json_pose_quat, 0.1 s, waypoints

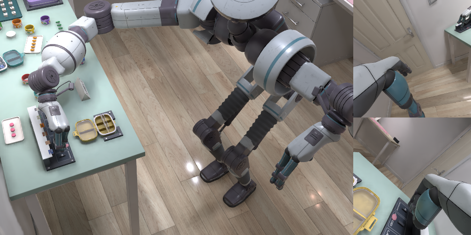R 866 -129 856, 26 26 -93, 15 94 30, 0, tips 30 54 100, 26 60 154, 8 54 93. L 420 511 1088, 0 0 -100, -100 0 0, 119, tips 21 14 152, 30 -130 154, 6 -130 154. Base. Camera 1146 822 2066, -44 -50 -74, -79 62 4
{"right": {"position": [0.866, -0.129, 0.856], "rotation": [0.121, 0.094, 0.978, 0.144], "gripper": 0.000, "thumb": [0.030, 0.054, 0.100], "index": [0.026, 0.060, 0.154], "middle": [0.008, 0.054, 0.093]}, "left": {"position": [0.420, 0.511, 1.088], "rotation": [0.000, -0.707, 0.707, 0.000], "gripper": 0.119, "thumb": [0.021, 0.014, 0.152], "index": [0.030, -0.130, 0.154], "middle": [0.006, -0.130, 0.154]}, "base": [0.000, 0.000, 0.000]}

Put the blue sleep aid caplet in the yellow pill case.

{"right": {"position": [0.871, -0.131, 0.841], "rotation": [0.127, 0.093, 0.977, 0.146], "thumb": [0.030, 0.055, 0.099], "index": [0.025, 0.060, 0.154], "middle": [0.008, 0.054, 0.092]}}
